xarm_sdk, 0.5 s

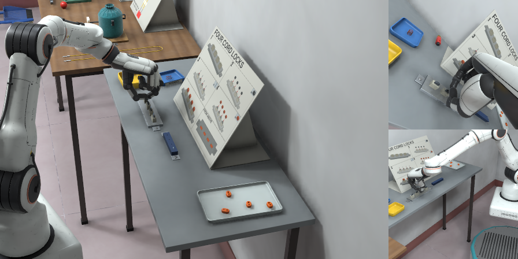R 638 294 43, 8 -27 -96, 91 -37 18, 0, tips 25 58 154, 28 75 157, 9 64 89, -14 61 79, -31 59 72. Base. Camera -268 -1226 1077, 49 68 -55, 82 -58 1
arm.set_servo_cartesian([638.0, 294.4, 43.3, 169.2, 12.4, 65.8])
arm.set_gripper_position(0)
arm.move_thumb(25.0, 58.0, 154.1)
arm.move_index(28.2, 74.5, 156.9)
arm.move_middle(8.7, 63.9, 89.2)
arm.move_ring(-14.3, 61.2, 79.2)
arm.move_little(-31.4, 59.5, 71.8)
base.move(0.0, 0.0, 0.0)

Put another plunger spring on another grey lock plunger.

arm.set_servo_cartesian([638.2, 294.1, 44.0, 169.0, 12.0, 70.2])
arm.move_thumb(26.5, 68.9, 148.4)
arm.move_index(29.1, 63.6, 150.0)
arm.move_middle(8.7, 63.8, 89.3)
arm.move_ring(-14.6, 61.6, 79.1)
arm.move_little(-30.8, 59.4, 71.7)
